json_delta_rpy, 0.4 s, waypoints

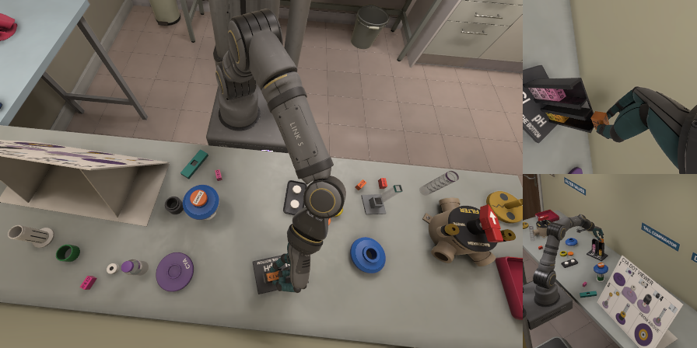R 584 157 147, 17 -55 -82, 96 29 1, 5, tips 13 26 104, 13 49 105, 6 37 53. Base. Camera 596 114 680, -42 -2 -91, -10 99 3

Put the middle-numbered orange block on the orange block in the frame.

{"arm": {"position": {"x": -0.5, "y": -1.2, "z": -12.6}, "rotation": {"roll": 0.0, "pitch": 0.0, "yaw": -0.5}, "grip": 0.00, "thumb": {"thumb_x": 0.8, "thumb_y": 13.3, "thumb_z": -4.0}, "index": {"index_x": 2.0, "index_y": -12.7, "index_z": -4.6}, "middle": {"middle_x": -0.1, "middle_y": 0.0, "middle_z": -0.2}}, "base": {"forward": 0.0, "left": 0.1, "turn_left": 0.0}}
